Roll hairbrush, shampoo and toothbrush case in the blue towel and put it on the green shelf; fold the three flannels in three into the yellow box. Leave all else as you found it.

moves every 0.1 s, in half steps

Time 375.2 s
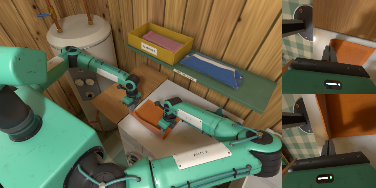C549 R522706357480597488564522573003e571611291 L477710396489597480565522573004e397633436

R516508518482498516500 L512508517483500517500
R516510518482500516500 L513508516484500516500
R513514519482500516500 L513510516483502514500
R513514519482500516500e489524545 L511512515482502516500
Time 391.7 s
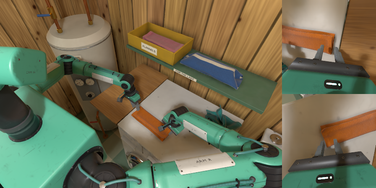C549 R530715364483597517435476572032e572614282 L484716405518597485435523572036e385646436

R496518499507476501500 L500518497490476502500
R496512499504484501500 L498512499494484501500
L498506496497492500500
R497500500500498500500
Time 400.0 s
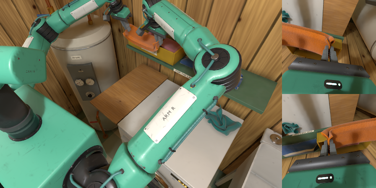C549 R520610430517593533424491565007e541567324 L479612467530593520426510567006e377595439

R542490553505500491500 L543490551511498496500
R547498550505502491500 L546498551511498496500
R547502550505502491500 L549502551510500498500
R546504548504500493500 L548504548508500496500
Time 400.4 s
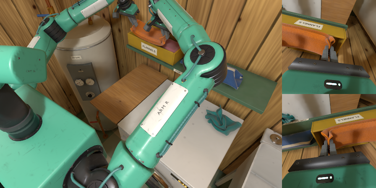C549 R530610442523591535424494565007e537570331 L490612479532591526426507567006e387594437

R546506548504500493500 L546506548508498496500
R546508548504500493500 L546508548508498496500
R545512546504500493500 L545514546507500498500e569498479
R542520543 L544522544506500499500
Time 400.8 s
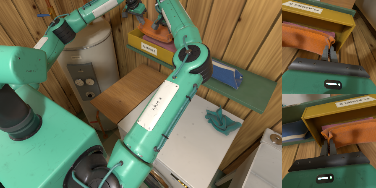C549 R539613452526589537424496565007e532575340 L498614489533590530426505567006e400594434

R539528540 L541530542
R535534537500502497500 L536538535502498501500
R525532526 L525532526
R514520514500500497500 L514520514503500500500
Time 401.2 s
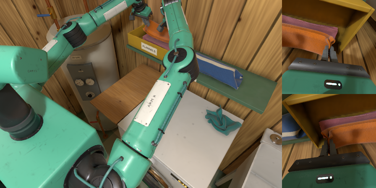C549 R547621462527589536425497566007e526583348 L507622498532589531425504566006e413596429

R506506502 L505508504
hold
hold
hold
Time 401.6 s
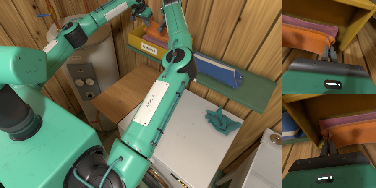C549 R548621462528589536425497566007e525585350 L507623499532589532426503567006e415597428

hold
hold
L498498493
R498498493 L498498490
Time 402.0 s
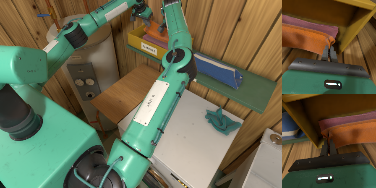C549 R548621462528589536425497566007e525585350 L507623499532589532426503567006e415597428

hold
hold
hold
R492500488497500500500 L490498487499500502500
R485500477496500502500 L482500477496500505500
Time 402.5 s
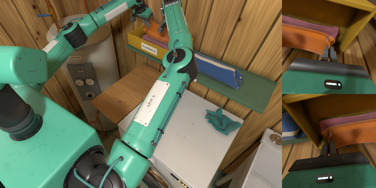C549 R548621462528589536425497566007e525584349 L507623498532589532426503567006e413597429

R479502469493500505500 L475502471494500508500
R474506465491500508500 L473504467494500508500
R473510464488500508500 L471508466492500509500
R476514467488500508500e503500497 L472514469491500511500
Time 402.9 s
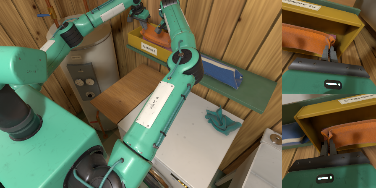C549 R542623455523593530425498566007e529583346 L501625491527593527425502566006e408598432

R479522469488502508500 L475520471490500512500
R481528473488502508500 L479524475490500512500
R485534480489500507500 L485530480492500509500e508508499
R492536485491500505500 L489536485494500508500e508510499
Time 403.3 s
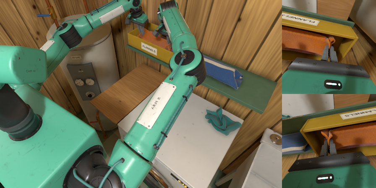C549 R538629450518596522425499566007e531584345 L497630486519596520425501566006e406600433

R493538489492500504500 L491536492496500507500
R495536491495500503500 L494534492498500506500
R498526493 L497528495497500503500
R499516494497500500500 L498516496
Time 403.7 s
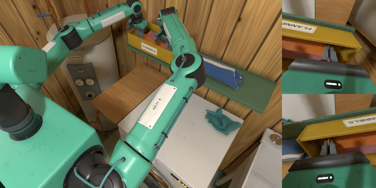C549 R537637449515597518425500566007e532587346 L496638486515597517425500566006e406603434

L498506496
hold
R498498496
hold
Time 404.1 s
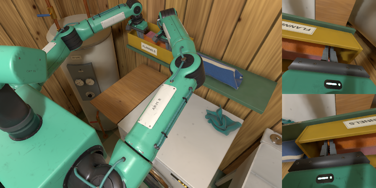C549 R537638449515597517425500566007e531588346 L496639485515597517425500566006e405603434

hold
hold
R502498494502500501514 L497498497499500502515
R505496494502500501525 L496498499499500502526
R506496492 L494496501
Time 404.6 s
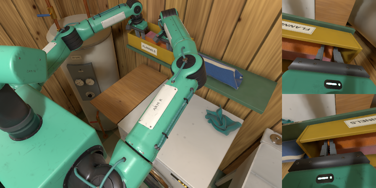C549 R538638449514597517425499566007e532588346 L496639486514598516425500566032e406603434

R505496491500502500533 L493494502502500501508
R505496491 L492494504
R504496493 L493496502
R502496494
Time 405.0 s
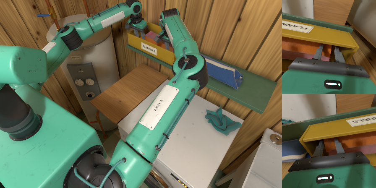C549 R539638447515597517426499567040e533588345 L494639487514598517425499566040e406603434

L497498497
hold
hold
R498484496 L498482496501500498500
R499466494501498498500 L498466496
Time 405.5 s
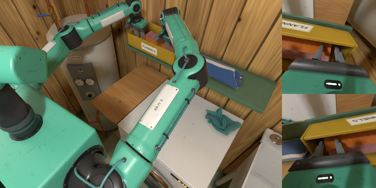C549 R539635447515597517425500567040e533587345 L494637487515597517425499566040e405603434

R498450493 L495450496501500496500
R495442493503500497500 L495442493
R495440493503500497500 L495440493503500497500
R495440493504500495500 L496440492505500497500
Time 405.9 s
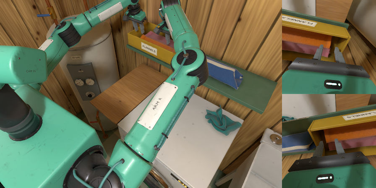C549 R539623447517597519425500566040e532582343 L494625487517597519425500566040e405598433

R495440493504500495500 L495440493505500497500e503468490
R494442492504500495500 L494442492504500495500
R495454493 L496454492503500497500
R497470495501500498500 L498470493
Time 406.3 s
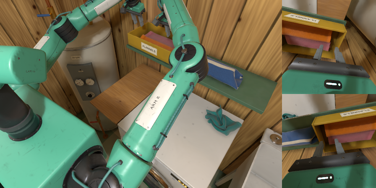C549 R538613446519596521425500566040e530576342 L493614486519596521425501566040e404591432

R498486496 L499486494503500500500
R500496497
L497498497
hold
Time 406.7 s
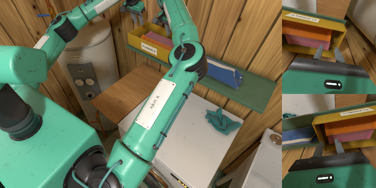C549 R538612446519596521425501566040e529575342 L493613486519596522425500566040e404591432

hold
hold
R499498494
hold
hold
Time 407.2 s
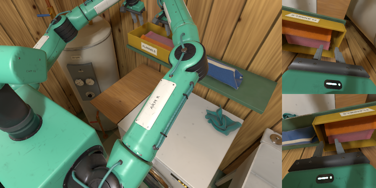C549 R538611446519596521425501566040e529575342 L493613486519596522425500566040e404591432

hold
R488498477503502500500 L485498480498504499500
R476498457502506501500 L471498463498508499500
R466498438503508503500e533478454 L455498447499510502500
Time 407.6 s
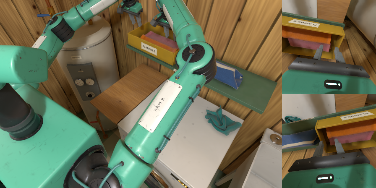C549 R535612440520596522427499568040e533574338 L489613481520596521428501569040e398592434

R458498426503510503500 L449496439499512502500
R458500419503510503500 L447498435497514500500e436508517
R462502421502510504500 L451498433496516502500
R467504421502512504500 L453500432496518502500
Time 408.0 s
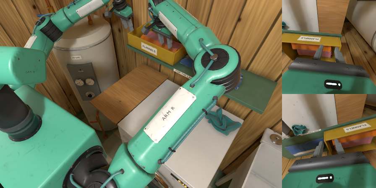C549 R527612425520595523432497573040e541568324 L479613469522596518434501575040e383594438

R471504419502514504500 L453500432496518502500
R481504422503518505500 L457500433496522499500
R490508427506522505500 L463502435494528498500
R501516436508526506500 L472512446494530495500e459520505
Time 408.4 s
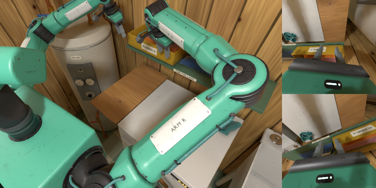C549 R522613409520595524442492581040e548566311 L470613455525596511448504585040e372597439

R509526445508528506500 L482524453491532492500
R514538449509528505500e525508458 L487534456489534491500
R517548449509528505500e526512456 L492544457491532490500
R521554447509528505500e527520458 L493552458492532491500
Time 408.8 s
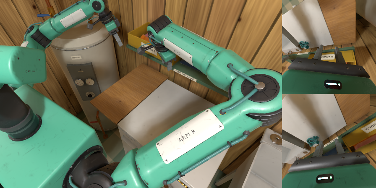C549 R525622398521594526461484591040e554567300 L467621445533594498471512595040e363604440

R522558448509526505500e527526458 L495556456492532491500
R525562451509526505500 L498560459492532491500
R527566452509528505500 L501562462492532491500
R529566456509528505500 L503560466493532489500
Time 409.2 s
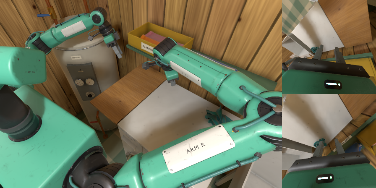C549 R532638386524593528484475596040e560573291 L467636436538591482499520598040e359615441

R529564459509528505500 L504556467493532489500
R531560463511526506500 L504550470493530486500
R532558467511526506500e518534468 L505546473496528483500
R536558470512526505500e515534473 L505544475497526479500
